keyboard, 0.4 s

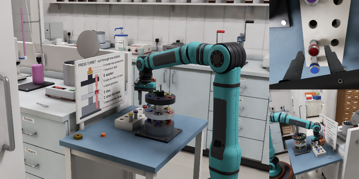R 63 539 1747, 0 100 0, -94 0 34, 43. Camera 1442, 0 26 97, 100 -1 0

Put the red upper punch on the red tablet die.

> d1 f6
